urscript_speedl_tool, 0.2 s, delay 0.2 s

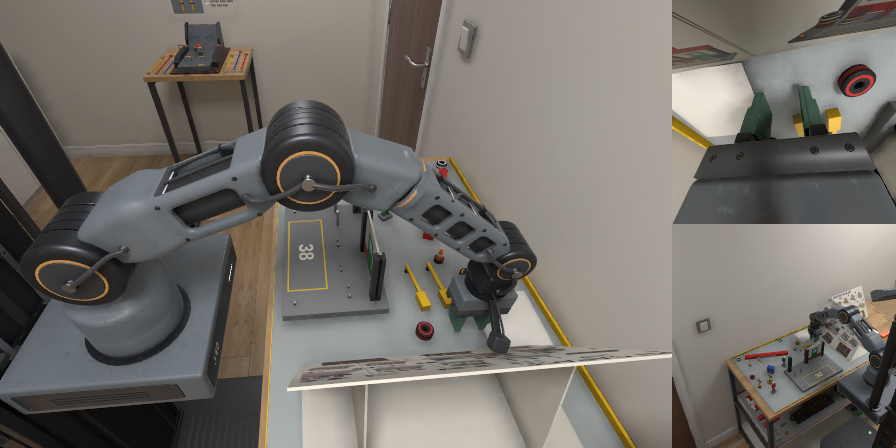R 252 571 367, -3 100 2, -99 -2 -10, 36. Base. Camera 609, 0 67 74, 100 -1 0

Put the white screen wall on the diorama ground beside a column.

speedl(in_tool([0.001, 0.000, 0.003, 0.00, 0.00, 0.00]), a=5)
rq_move(157)
set_base([0.000, 0.000, 0.00])
